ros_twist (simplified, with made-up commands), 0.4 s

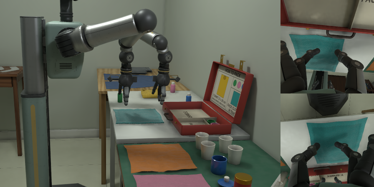R 349 -85 886, 0 5 -100, 5 100 5, 40, tips 0 -30 145, 23 102 129, 0 28 146, -23 103 129. L 538 -97 888, -5 3 -100, -5 -100 -3, 40, tips 0 30 145, 23 -103 129, 0 -28 146, -23 -103 129. Base. Camera 103 -1658 1312, 20 95 -24, 98 -20 3

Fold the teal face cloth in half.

right_twist: {linear: {x: 0.000, y: 0.001, z: 0.000}, angular: {x: 0.00, y: 0.00, z: 0.00}}
right_gripper: {position: 0.040}
right_thumb: {thumb_x: 0.000, thumb_y: 0.000, thumb_z: 0.000}
right_index: {index_x: 0.000, index_y: 0.000, index_z: 0.000}
right_middle: {middle_x: 0.000, middle_y: 0.000, middle_z: 0.000}
right_ring: {ring_x: 0.000, ring_y: 0.000, ring_z: 0.000}
left_twist: {linear: {x: 0.000, y: 0.001, z: 0.000}, angular: {x: 0.00, y: 0.00, z: 0.00}}
left_gripper: {position: 0.040}
left_thumb: {thumb_x: 0.000, thumb_y: 0.000, thumb_z: 0.000}
left_index: {index_x: 0.000, index_y: 0.000, index_z: 0.000}
left_middle: {middle_x: 0.000, middle_y: 0.000, middle_z: 0.000}
left_ring: {ring_x: 0.000, ring_y: 0.000, ring_z: 0.000}
cmd_vel: {linear: {x: -0.066, y: -0.125}, angular: {z: 0.002}}
